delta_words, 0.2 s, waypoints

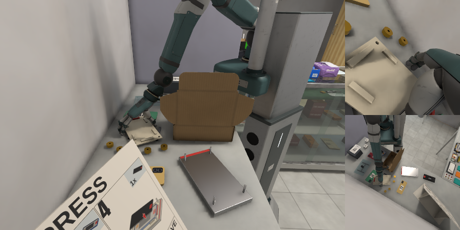R -137 442 666, -5 100 3, -89 -2 -46, 96, tips 16 -24 116, 21 117 117, 4 118 119. Base. Camera 452, 0 49 87, 100 -1 0

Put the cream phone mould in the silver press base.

R left 4 up 1 near 2 tipaway 0t500501500i500500500m500500499 B501500500
